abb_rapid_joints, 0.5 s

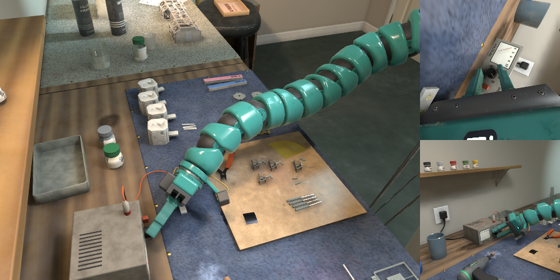R joints -11 21 -26 6 11 -12 24, 541 527 33, 17 89 -43, -40 46 79, 33. Torso joints 646. Camera 251 844 620, 35 -68 -64, -89 -45 0
MoveAbsJ [-11.2,20.6,-26.2,5.6,11.3,-11.9,23.8], vmax, fine, tool0;
g_MoveTo 33.0;
Set_torso [645.9];

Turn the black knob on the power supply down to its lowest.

MoveAbsJ [-11.1,20.6,-26.3,5.7,10.9,-11.9,24.0], vmax, fine, tool0;
